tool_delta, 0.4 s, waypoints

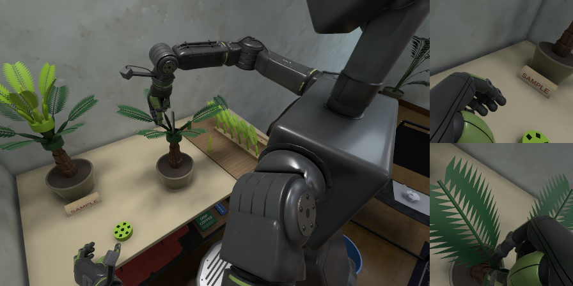R -155 433 587, 16 93 -33, -49 36 79, 0, tips 17 37 124, 21 57 125, 7 45 63, -10 43 56, -22 42 51. L -268 659 252, -4 58 82, 100 0 5, 58, tips 15 -11 124, 21 -83 126, 4 -83 125, -13 -84 122, -28 -85 109. Base. Camera 745, 6 66 75, 100 -9 0

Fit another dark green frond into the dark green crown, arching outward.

R497506515500500500501t501527488i500476488m500500500r500500500l500500500 L500500500500500500501t500500500i500500500m500500500r500500500 B500500500
